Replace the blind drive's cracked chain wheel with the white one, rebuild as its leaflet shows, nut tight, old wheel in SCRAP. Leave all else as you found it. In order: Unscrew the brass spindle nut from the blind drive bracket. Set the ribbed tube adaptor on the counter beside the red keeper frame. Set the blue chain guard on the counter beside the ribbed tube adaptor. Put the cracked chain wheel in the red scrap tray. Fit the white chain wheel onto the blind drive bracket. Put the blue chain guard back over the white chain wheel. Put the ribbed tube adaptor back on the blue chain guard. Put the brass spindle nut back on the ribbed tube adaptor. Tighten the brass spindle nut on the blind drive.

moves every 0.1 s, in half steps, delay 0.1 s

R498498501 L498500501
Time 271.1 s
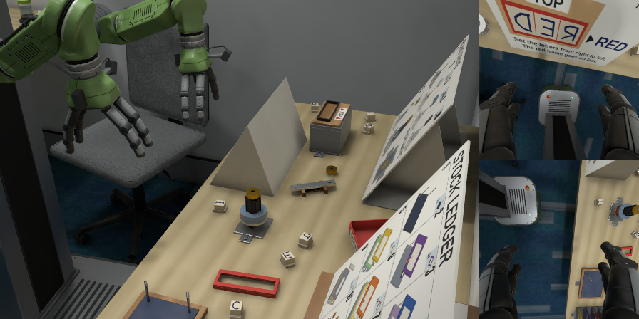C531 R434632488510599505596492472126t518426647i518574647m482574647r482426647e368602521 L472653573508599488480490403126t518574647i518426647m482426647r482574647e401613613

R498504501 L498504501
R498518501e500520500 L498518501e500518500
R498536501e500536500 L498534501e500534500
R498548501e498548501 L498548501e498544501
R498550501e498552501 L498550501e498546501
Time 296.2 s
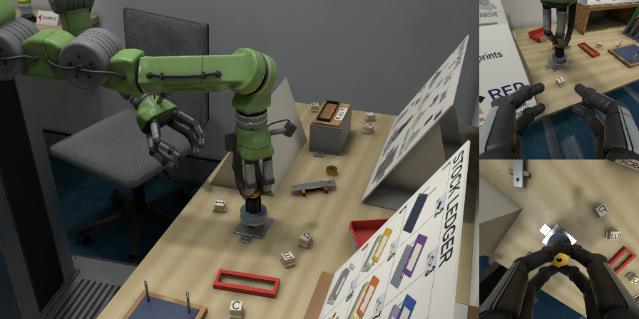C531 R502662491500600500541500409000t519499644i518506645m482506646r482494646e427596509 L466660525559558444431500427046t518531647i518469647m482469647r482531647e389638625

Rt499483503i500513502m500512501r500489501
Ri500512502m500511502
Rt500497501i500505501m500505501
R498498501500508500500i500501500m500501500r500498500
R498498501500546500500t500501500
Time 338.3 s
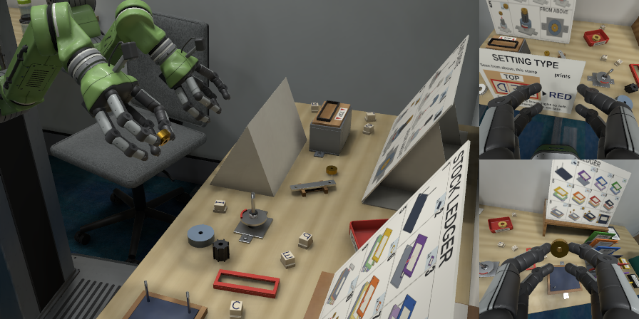C531 R464608445564557449457472414023t519482647i518521647m482517646r482483646e375619515 L484640548567573485478500402054t518535646i518465647m482465646r482535646e400632609

L539500609501486497500
L536500608501486497500
Rt500502499i500497499 L536498608501486497500
Rt500503499i500496499 L538498608500486496500
Ri500495499m500499500r500501500 L538500608500488496500
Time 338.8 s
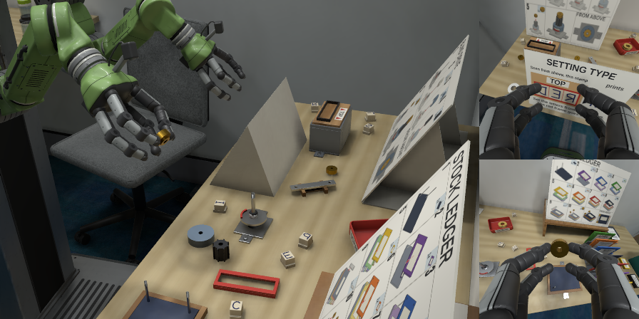C531 R464608445564557449457472414023t519482647i518521647m482518646r482482646e375619515 L495639577569572492489500401054t518535646i518465647m482465646r482535646e395634617

Rt500505499i500493498m500496499r500504499 L539506605500488496500
L540516602500486496500
Rm500498499r500502499 L544534594501488497500
Rt500504499i500495498m500501500r500499500 L546552585501490497500
Rt500503499 L545570572
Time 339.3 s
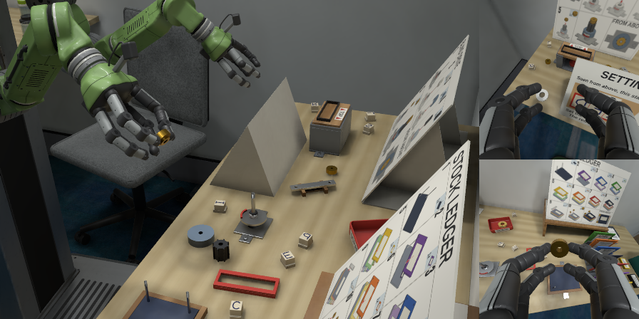C531 R464608445564557449457472414022t519482647i518520647m482514645r482485645e375619515 L506646602571570499499499400054t518535646i518465647m482465646r482535646e393635618

Ri500496499m500502501r500498501 L545580561
L542588550
Rt500503499i500497499r500498500 L540592538
Rt500502499m500501500r500499500 L532584519
L520566500
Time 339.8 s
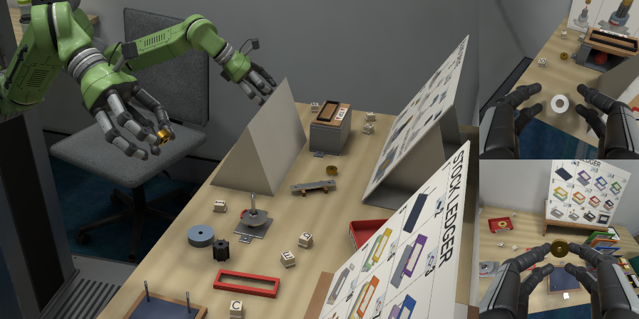C531 R464608445564557449457472414023t519482647i518521647m482516646r482483646e375619515 L517669614571570500500500400054t518535646i518465647m482465646r482535646e396638618

Rm500501500 L508540492
Rt500503499 L500516494
Rt500504499i500494499m500498500r500502500
Rt500505498i500493498m500497499r500503499
hold
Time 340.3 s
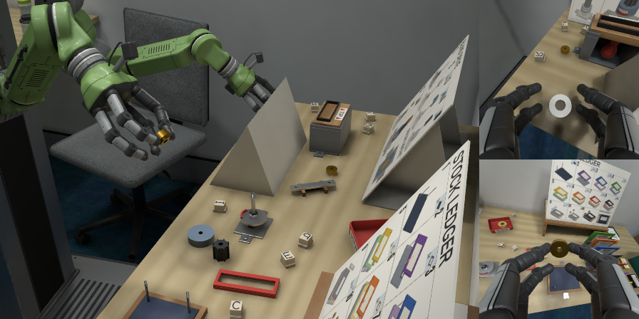C531 R464608445564557449457472414022t519482647i518520647m482515646r482485646e375619516 L518674613572570500500500400054t518535646i518465647m482465646r482535646e397638618

Rt500504499i500495499m500499500r500501500
Rm500501500r500499500
Rt500503499
Ri500496498m500502500r500498500
Ri500496499
hold
Rt500505499i500493498m500497500r500503500
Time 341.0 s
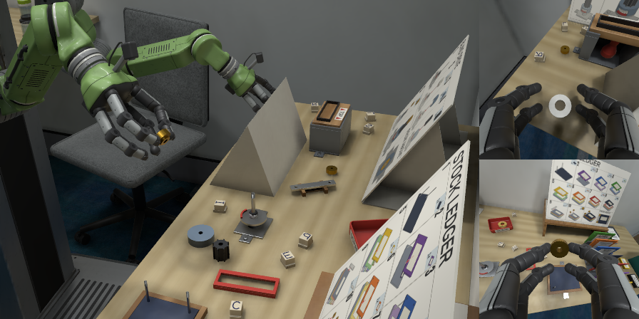C531 R464608445564557449457472414023t519482647i518521647m482517646r482483645e375619516 L518674613572570500500500400054t518535646i518465647m482465646r482535646e397638618

Rt500507498i500489497m500494499r500506499
Ri500490497r500505499
Rt500505498i500492497m500499499r500501499
Rt500504498i500494498m500502500r500498500
Rt500503499i500495499m500504501r500496501 L500502500
Ri500496499m500504501r500496501 L504512498
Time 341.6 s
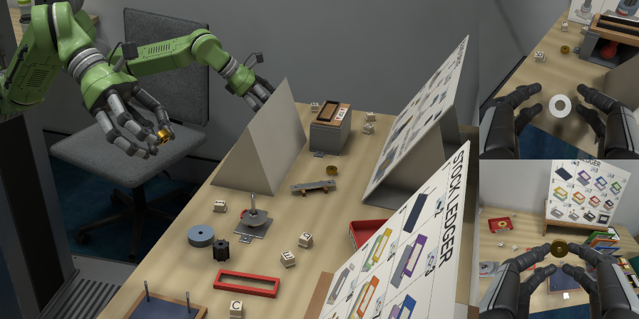C531 R464608445564557449457472414022t519482647i518520647m482513645r482487645e375619516 L518674613572570500500500400054t518535646i518465647m482465646r482535646e397638618

L507522495
Rt500503499i500496499 L507524495
L506520498499498498500t500496500i500504500m500503500r500497500
Rt500505499i500494498m500499500r500501500 L502510499t500495500i500505500m500505500r500495500
Ri500493498m500497500r500503500 L500502500t500495500i500505500
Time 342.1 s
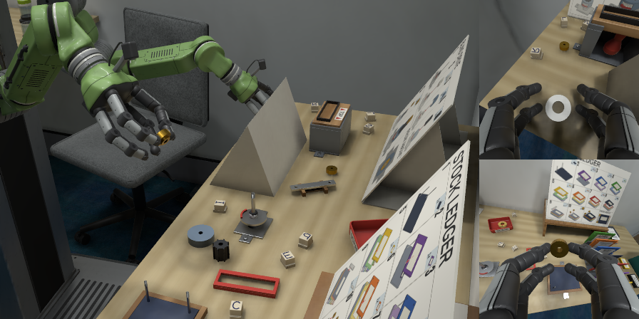C531 R464608445564557449457472414023t519482647i518520647m482516646r482484645e375619516 L520679612572569500501500400051t518533647i518466647m482466646r482534646e398639618

Lt500495500i500505500m500504500r500496500
Ri500494498m500499500r500501500 Li500504500m500505500r500496500
Rt500503498i500495498m500502500r500498500 Lt500499500i500502500m500501500r500499500
Rt500503499i500496499 Lt500494499i500509498m500509499r500491499
Lt500488497i500517495m500518496r500483496
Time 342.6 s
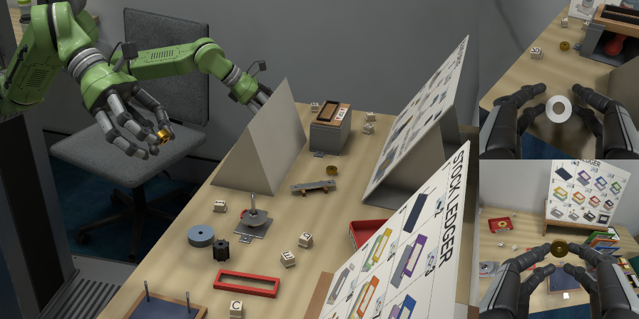C531 R464608445564557449457472414022t519482647i518520647m482515646r482485645e375619516 L520679612572569501501500400039t518527647i518472647m482470646r482529646e398639618

Lt500484494i500523492m500524492r500476492
Lt500505501i500494502m500502500r500500501
Ri500496499m500501501r500499501
Rt500503499 L499494503
Ri500497499 L496472506
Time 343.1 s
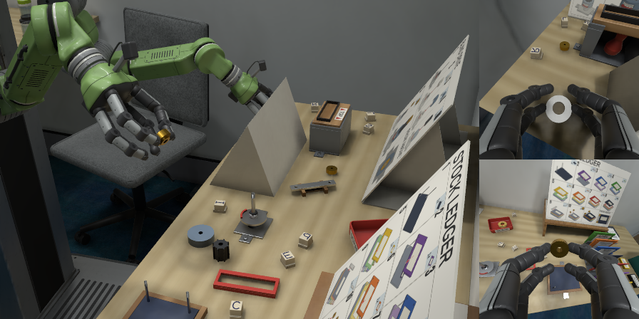C531 R464608445564557449457472414023t519482647i518520647m482517646r482483646e375619516 L520679612572569500501500400031t518525646i518477646m482471647r482528647e398639618

Rm500501500r500499500 L489446509500502500500m500503500r500497499
Rt500502499 L474424506501506502500
L460416497501510502500i500499500
L447418477501516502500m500504500r500496499
Rt500503499i500495499m500499500r500501500 L440430456501520502500
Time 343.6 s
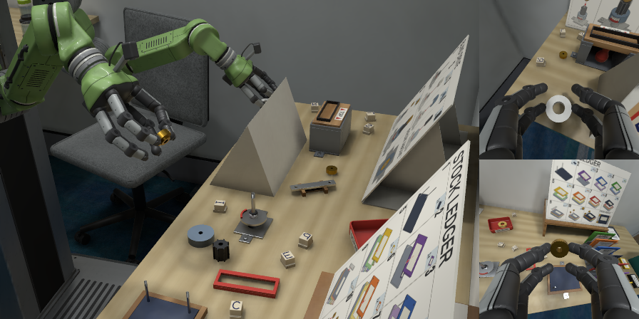C531 R464608445564557449457472414023t519481647i518521647m482518646r482482646e375619516 L514663612572570497496500400037t518526646i518474647m482471647r482528647e393637618

Rt500505499i500493498m500496499r500504499 L441444436502522504500m500505499
Rt500506498i500492497m500495498r500505498 L445458421502522504500
Rt500505498i500493498m500497499r500503499 L452470412499524503500r500496499
Rt500504499i500495499m500501500r500499500 L456480406499524503500m500505499r500495499
Ri500496499 L459486402499522503500
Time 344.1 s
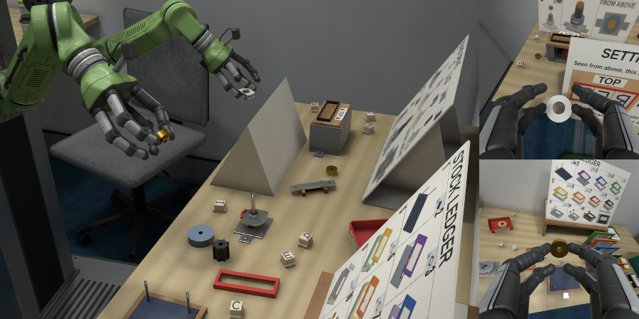C531 R464608445564557449457472414022t519482647i518520647m482514645r482486645e375619515 L500651593568571484476501403037t518526646i518473647m482472647r482528647e388635619

Rt500503499m500502501r500498501 L460490400498522501500m500506498
Ri500496499m500502501r500498501 L460492400498522501500r500494499
L460492400498522501500
Ri500497499 L463492401498520501500
Rt500502499m500501500r500499500 L463492401497520499500
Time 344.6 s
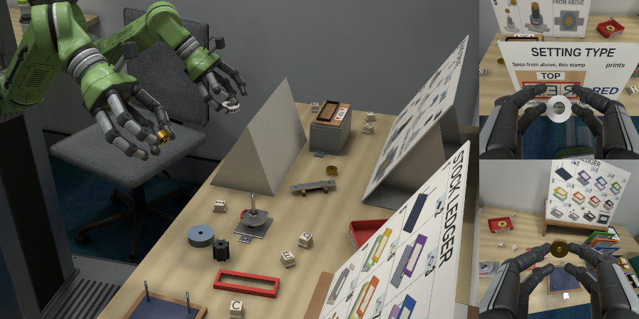C531 R464608445564557449457472414023t519482647i518520647m482516646r482484646e375619515 L490649566563572472459501409037t518526646i518473647m482472647r482528647e391635620

L462492399497522499500m500506499r500493499
Rt500503499i500496499 L462492399497522499500
Rt500505499i500494498m500498499r500502499 L460492400497520499500
Rt500507498i500490497m500494498r500506498 L463492401497520499500m500507498
L467494399497522499500r500492498
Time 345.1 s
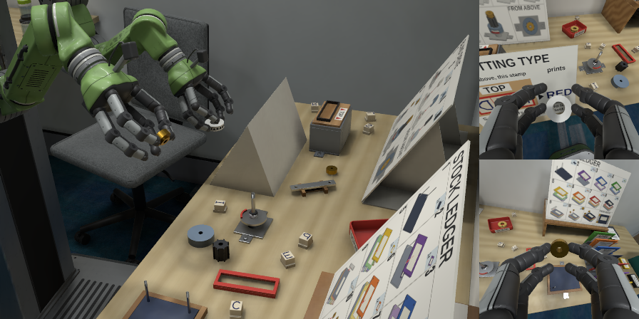C531 R464608445564557449457472414022t519482647i518520647m482516646r482484646e375619515 L481647539558571460444500417037t518526646i518473647m482472647r482528647e397635614

Rt500505498i500492497m500498499r500502499 L479496398497520499500
Ri500494498m500501500r500499500 L501500398497518499500
Rt500504499i500495499m500503501r500497501 L524502401497514497500m500508498
Rt500503499m500503501r500497501 L546506407
L560510414499504498500
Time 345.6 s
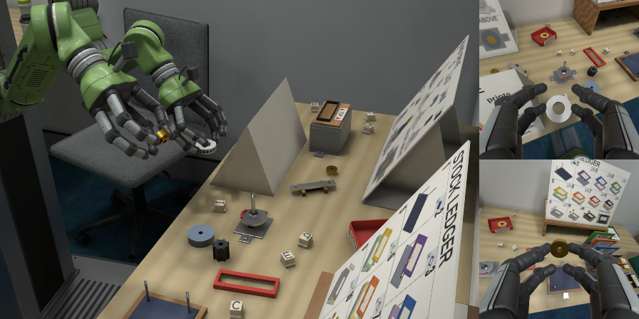C531 R464608445564557449457472414022t519482647i518520647m482514645r482486645e375619515 L482648512553570452432501426037t518526646i518473647m482472646r482528647e407632599

Ri500495499 L569510421m500509499r500492498
L573510431
L570512438
Rt500504499 L558518452498500501500
L536528472r500491498
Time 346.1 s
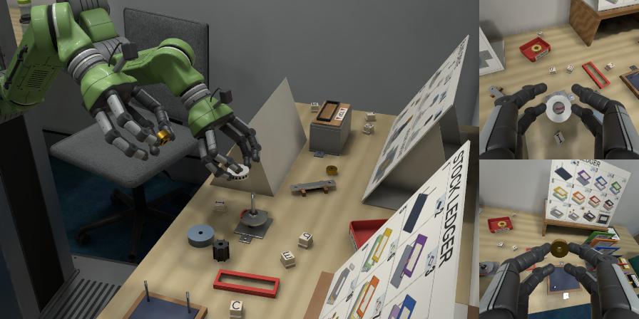C531 R464608445564557449457472414023t519482647i518520647m482515645r482485645e375619516 L500651493553570451431501427037t518526646i518473647m482472647r482527647e421624582

L515530489
Rt500503499 L504518498m500510497
Ri500496499m500501501r500499501
Rm500502501r500498501 L499498503
hold
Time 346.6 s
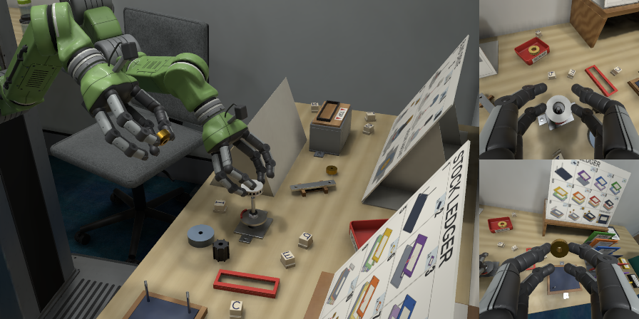C531 R464608445564557449457472414023t519482647i518521647m482516646r482484646e375619516 L503656490552570451432500427037t518526646i518473647m482472647r482527647e423623581

Rt500502499
Ri500497499 Lm500510497
Rm500501500 Lr500490498
Rt500504499i500495499m500499500r500501500
Rt500505499i500493498m500497499r500503499
Rt500506498i500492497m500496498r500504498 Lm500511498
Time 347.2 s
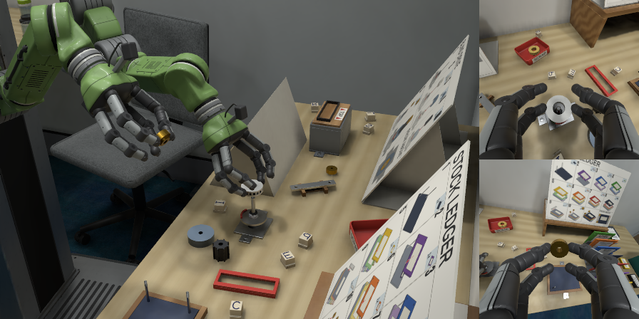C531 R464608445564557449457472414022t519482647i518520647m482516646r482484646e375619516 L503656490552570451432500427037t518526646i518473647m482473646r482528647e423623581

Rt500505499i500493498m500498499r500502499 L501510502
Rt500504499i500495498m500501500r500499500 L503526501500502500500
Rt500503499i500496499m500502501r500498501 L503542501r500489498
Rm500502501r500498501 L500552500
Ri500496499m500502501r500498501 L497548503497500499500
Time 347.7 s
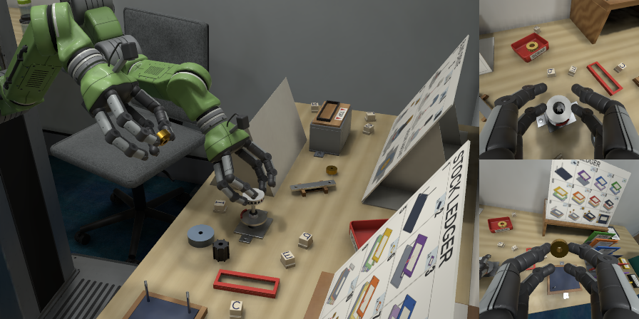C531 R464608445564557449457472414022t519482647i518520647m482515646r482485645e375619516 L504665490552570451431500428037t518526646i518473647m482473647r482528647e423624581

Rt500503499i500497499 L497534503
L497526503r500489497
Rm500501500r500499500 L499524503500500500500
Rt500502499 L499514503m500512497r500488497
Rr500499500 L499506503
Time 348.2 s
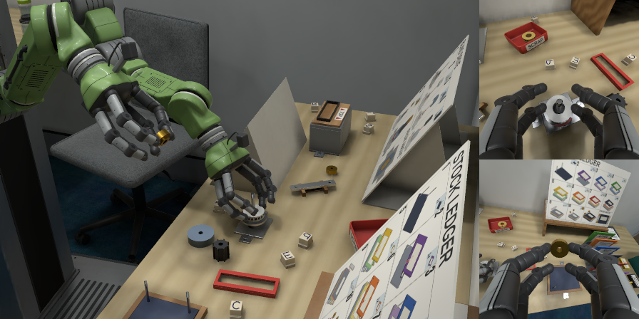C531 R464608445564557449457472414023t519482647i518521647m482517646r482483646e375619516 L504672490552569450431500428037t518526646i518473647m482472647r482527647e423625581

Rt500503499i500496499
Rt500505498i500493498m500496499r500504499
Rt500508498i500489497m500493498r500507498
hold
Rt500506498i500491497m500497499r500503499
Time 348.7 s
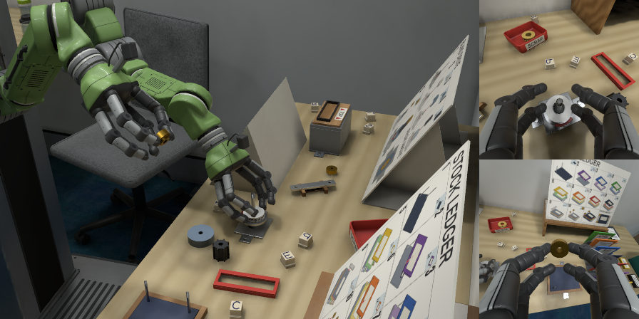C531 R464608445564557449457472414021t519482647i518520647m482512645r482488644e375619516 L504672490552569450431500428037t518526646i518473647m482472647r482527647e423625581

Rt500505498i500493498m500501500r500499500 Lm500513496r500488497
Rt500504498i500494498m500503501r500497501
Rt500503499i500495499m500504501r500496501
Ri500496499m500504501r500496501
hold
Lt500505500i500496500m500509497r500492497
Ri500495499 Lt500510500i500490500m500502498r500499498
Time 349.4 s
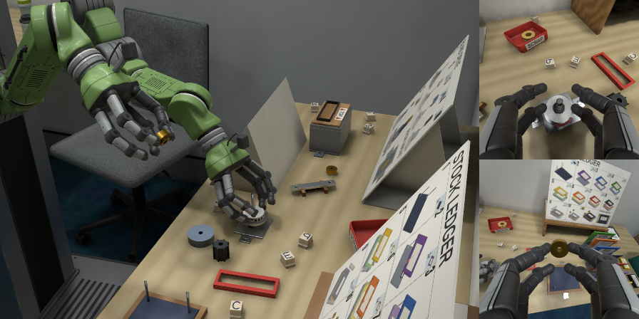C531 R464608445564557449457472414022t519482647i518520647m482516645r482484645e375619516 L504672490552569450431500428039t518528646i518473647m482473646r482527647e423625581

Rt500505499i500493498m500498500r500502500 L499500503t500509500m500500498r500501498
Rt500506498m500497499r500503499 Lm500498499r500502499
Rt500505499m500498500r500502500 Lt500502500m500497500r500503500
Rt500504498i500495498m500501500r500499500 Lm500496500r500504500
Rt500503499 Lm500494501r500506501
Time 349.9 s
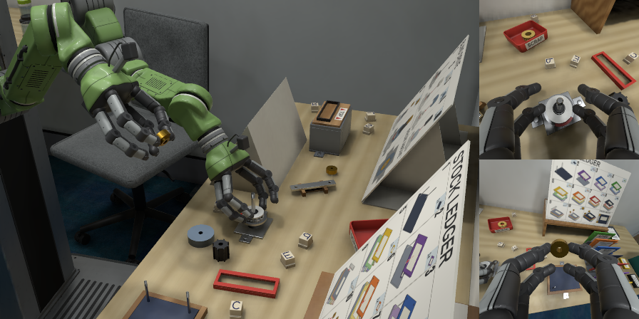C531 R464608445564557449457472414022t519482647i518520647m482514645r482486645e375619516 L504673490552569450431500428057t518536646i518464647m482469645r482531645e423625581

Ri500496499m500502501r500498501 Lm500494501r500505501
L494494507r500504501
Ri500495499 L482484518
Ri500495499 L464476528t500504500i500496500m500495500r500505500
Ri500496499 L446472531497500499500i500495500
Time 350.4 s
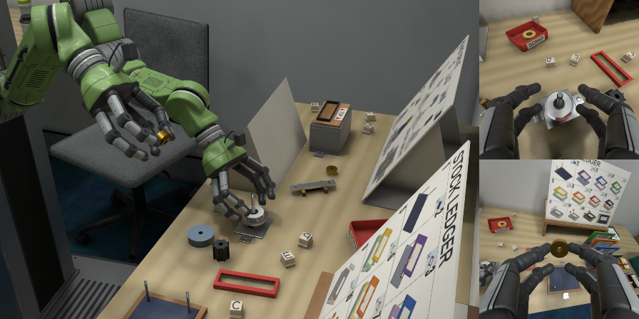C531 R464608445564558449457472414022t519482647i518520647m482516646r482484646e375619516 L500670493552569450431500428059t518537646i518463647m482463646r482537646e419628585

Rt500503499m500501500r500499500 L434476523497500497500i500496500
L430492499493500494500
Rt500502499 L429508471492500490500t500501500
Ri500497499 L430520451488500488500
Rt500503499i500496499 L435524447489500489500
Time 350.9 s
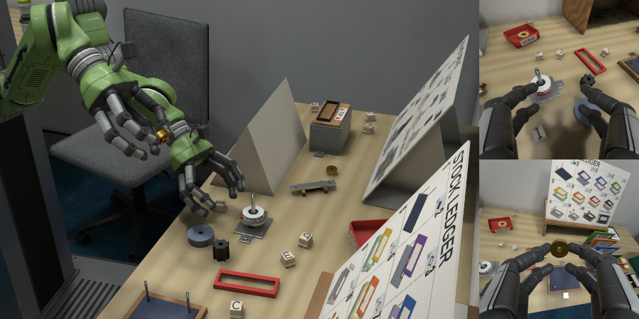C531 R464608445564557449457472414023t519481647i518520647m482517646r482483646e375619516 L483669489557562446431500428065t518541646i518459647m482460646r482540646e409633590

Rt500505499i500494498m500498499r500502499 L447520457492500490500
Rt500506498i500492497m500495498r500505498 L462512472493500494500
Rm500496499r500504499 L480504489
Rt500505499i500493499m500499500r500501500
Rt500504499i500495499
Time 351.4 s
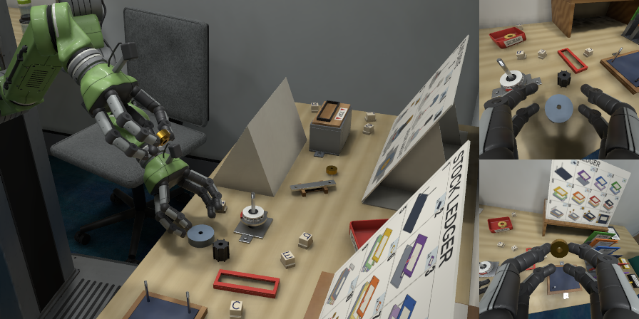C531 R464608445564557449457472414022t519482647i518520647m482513645r482487645e375619516 L475672482559557444431500427066t518541646i518459647m482460646r482540646e406633588

Rm500502501r500498501
Rt500503499i500495499m500503501r500497501
Ri500496499
hold
Rt500502499
Ri500497499m500501500r500499500 L498502501
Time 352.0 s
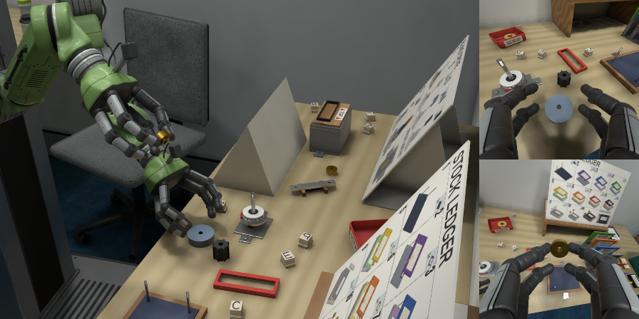C531 R464608445564557449457472414023t519482647i518520647m482516646r482484646e375619516 L475672482559557443431500428066t518541646i518459647m482460646r482540646e406633588

L501514497
Rm500501500r500499500 L505524496
Rt500503499i500496499 L507526495
Rt500504499i500494498m500498499r500502499 L503522497t500496500i500504500m500504500r500496500
Rt500505499i500493498m500496499r500504499 L501512497t500495500i500505500m500505500r500495500
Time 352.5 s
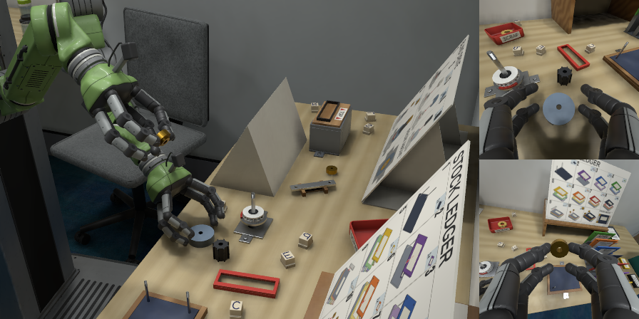C531 R464608445564557449457472414023t519482647i518520647m482517646r482483646e375619516 L476678481559557444431500427064t518540646i518460647m482460646r482540646e407633586

Rt500506498i500492497 Lt500495500i500505500
Rt500505499i500493498m500498500r500502500 Lt500495500i500505500m500505500r500495500
Rt500504498i500494498m500501500r500499500 L499498503t500495500i500505500m500505500r500495500
Rt500503499i500496499 Li500506500m500505500r500495500
Rm500502501r500498501 Lt500492499i500513498m500513498r500487498
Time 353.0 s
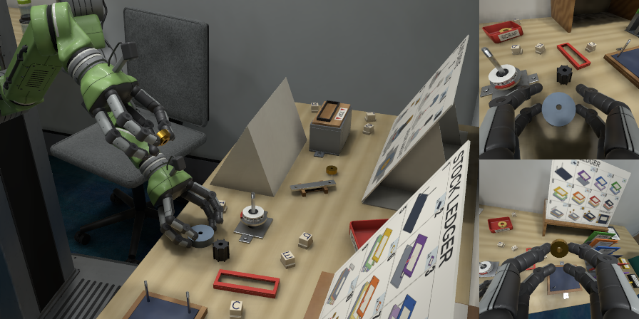C531 R464608445564557449457472414022t519482647i518520647m482515645r482485645e375619516 L476679481559557443431500428048t518532646i518468647m482466646r482534646e407633586

Rm500502501r500498501 Lt500487497i500521495m500522495r500478495
Ri500497499 Lt500502500i500497500m500502500r500498500
Rt500503499 Li500490502
Rm500501500r500499500
L499492503m500503500
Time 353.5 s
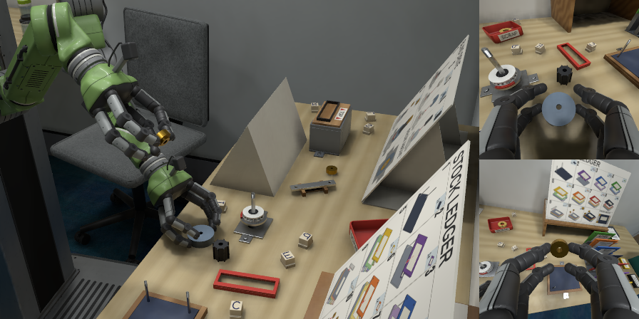C531 R464608445564557449457472414023t519482647i518521647m482516646r482484646e375619516 L476679481559557443431500428045t518531646i518470646m482466647r482534647e407633586

Rt500502499m500501500r500499500 L499470503r500497500
L503448503m500504500
Rt500503499i500495499m500499500r500501500 L516430506r500496500
Rt500506499i500492498m500496499r500504499 L531426513m500504500
Rt500508498i500490497m500493498r500507498 L554430521m500505500r500495500
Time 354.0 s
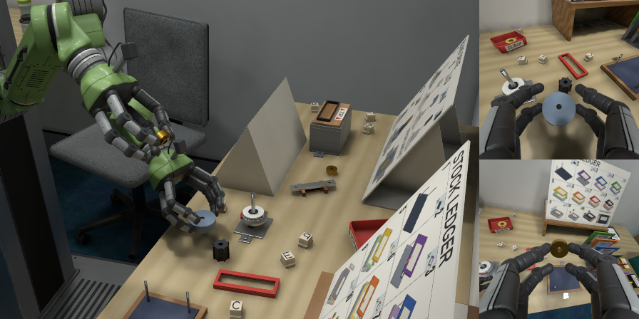C531 R464608445564557449457472414022t519482647i518520647m482516646r482484646e375619516 L479666482559557443431500428047t518532646i518469647m482466647r482534647e408632587

Rt500506498i500492497m500496498r500504498 L572438526
Rt500505498i500493498m500500499r500500499 L581442529m500505499r500494499
Rt500504499i500495499m500503501r500497501 L580452530
Rt500503499m500504502r500496502 L569466525m500506499
Ri500496499 L552486522m500506499r500494499
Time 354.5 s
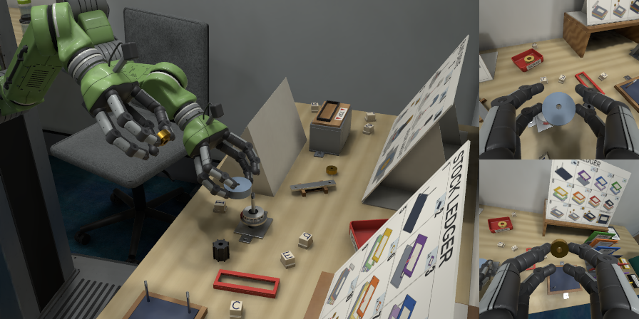C531 R464608445564557449457472414022t519482647i518520647m482514645r482486645e375619516 L499653489559557443431500428047t518532646i518468647m482466647r482533647e417628586

Rm500502501r500498501 L530506514
Rt500503499i500496499m500502500r500498500 L509522507m500507499
L502518504m500507498r500493498
Rt500502499i500497499
L499498503499500498500m500508498
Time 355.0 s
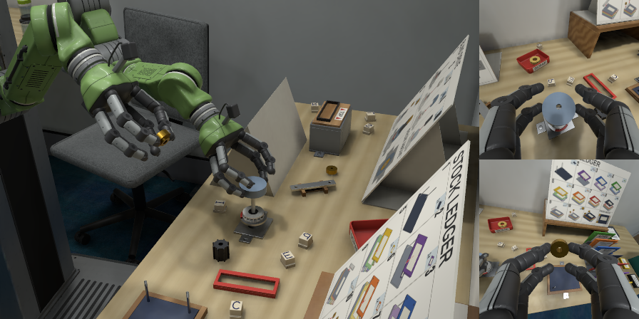C531 R464608445564557449457472414023t519482647i518520647m482517646r482483646e375619516 L503656490559557443431500428047t518532646i518468647m482467647r482533647e418628586

hold
Rt500504499i500494499m500498500r500502500 Lr500492499
Rt500507498i500491497m500495498r500505498 Lm500508499
hold
Rt500505498i500493497m500498499r500502499 Lm500509499
Rt500504499i500495499m500501501r500499501 Lr500491499
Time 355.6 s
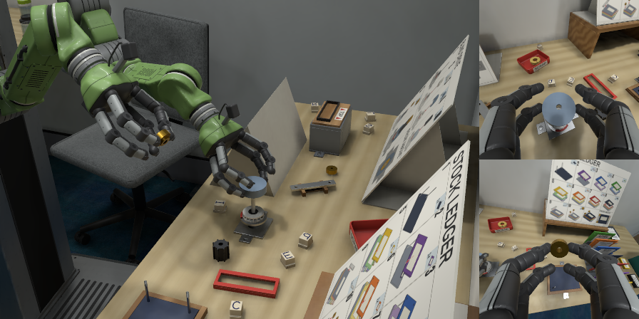C531 R464608445564557449457472414022t519482647i518520647m482513644r482487644e375619516 L503656490560557443431500428047t518532646i518468647m482467647r482533647e418628586

Rm500503501r500497501
Rt500503499i500496499 L499496503
Rm500502501r500498501 Lm500510498r500490498
Rm500502501r500498501
Ri500496499
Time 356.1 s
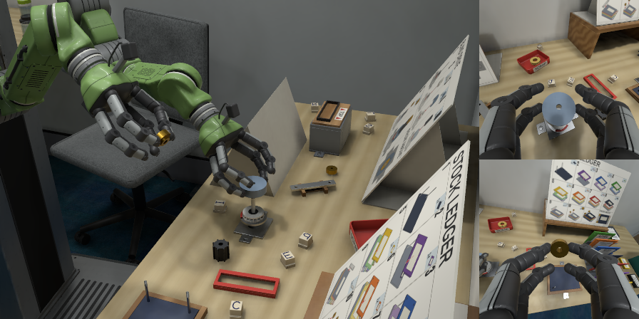C531 R464608445564557449457472414023t519482647i518520647m482517646r482483646e375619516 L503655490560557443431500428047t518532646i518468647m482467647r482533647e418628586

Rt500502499i500497499
Lr500490498
L497508503m500511498
Rt500504499i500495499m500499500r500501500 L497522503r500489498
Rt500506499i500493498m500497499r500503499 L497526503501500502500
Rm500496499r500504499 L499520503
Rt500504498m500498499r500502499 L499520503
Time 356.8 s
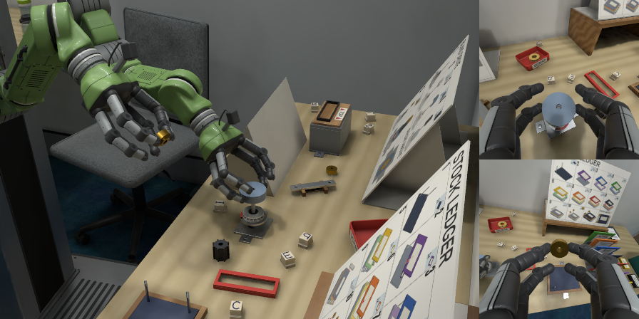C531 R464608445564557449457472414022t519482647i518520647m482515646r482485646e375619516 L503660490559558444431500428047t518532646i518468647m482467647r482533647e418628586

Rt500503498i500495498m500501500r500499500 L498524501m500512498
Rt500503499 L498530501r500488498
Ri500496499m500502501r500498501 L497542503
Rt500505499i500493499m500499500r500501500 L497542503
Ri500493498 L499532503
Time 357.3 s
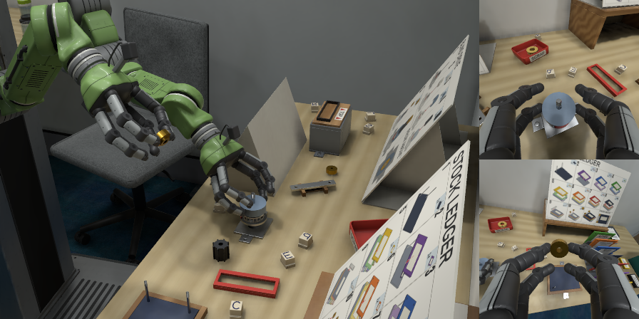C531 R464608445564557449457472414022t519482647i518520647m482515646r482485646e375619516 L503670490559558444431500428047t518532646i518468647m482467647r482533647e418629586

Ri500494498m500499499r500501499 L499516503m500513498
Rt500504499i500495498m500501500r500499500
Rt500503499i500496499 Lr500487498
Rm500502501r500498501
Ri500497499m500502501r500498501 Lm500513497
